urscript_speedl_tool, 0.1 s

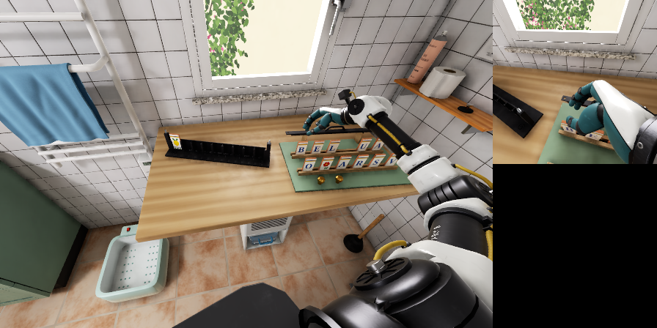R 248 430 608, -60 80 -2, -5 -2 100, 20, tips 15 29 124, 24 64 125, 7 64 125, -10 40 66, -21 39 60. Base. Camera 570, 1 72 70, 100 -2 0

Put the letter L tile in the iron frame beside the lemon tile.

speedl(in_tool([-0.185, -0.025, -0.146, 0.05, 0.03, -0.08]), a=5)
rq_move(202)
set_thumb([0.000, 0.000, 0.000])
set_index([0.000, 0.000, 0.000])
set_middle([0.000, 0.000, 0.000])
set_ring([0.000, 0.000, 0.000])
set_little([0.000, 0.000, 0.000])
set_base([0.000, 0.000, 0.00])
